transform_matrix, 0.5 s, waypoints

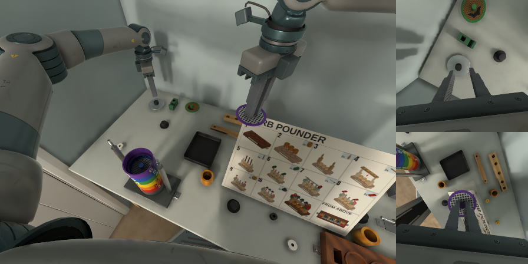R 453 -89 321, 0 -1 -100, 67 -74 0, 14. L 756 328 105, -1 0 -100, -90 -43 1, 42. Base. Head 8 52. Camera 132 11 622, 61 9 -79, 14 -99 0
right matrix: 0.745 0.667 -0.003 0.453 0.667 -0.745 -0.006 -0.089 -0.006 0.002 -1.000 0.321; gripper: 0.014
left matrix: 0.430 -0.903 -0.006 0.756 -0.903 -0.430 -0.005 0.328 0.001 0.008 -1.000 0.105; gripper: 0.042
base: 0.000 0.000 0.000
head: 0.141 0.908

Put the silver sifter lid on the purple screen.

right matrix: 0.745 0.668 -0.003 0.452 0.667 -0.745 -0.006 -0.089 -0.006 0.002 -1.000 0.322; gripper: 0.009
left matrix: 0.448 -0.894 0.002 0.767 -0.894 -0.448 -0.003 0.336 0.004 -0.001 -1.000 0.091
